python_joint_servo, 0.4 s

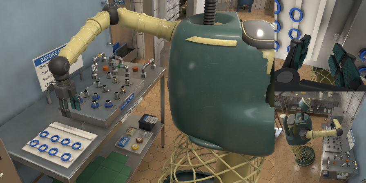R joints 104 12 76 101 102 77 -83, 639 164 128, -1 0 -100, -19 -98 1, 53. Torso joints 629. Base. Camera 51 925 750, 27 -81 -51, -96 -28 -6
arm.servo_j([1.813, 0.217, 1.318, 1.770, 1.781, 1.339, -1.453])
arm.gripper.move(0.053)
torso.move(0.629)
base.move(0.000, 0.000, 0.000)

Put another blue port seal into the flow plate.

arm.servo_j([1.778, 0.052, 1.320, 1.620, 1.779, 1.326, -1.434])
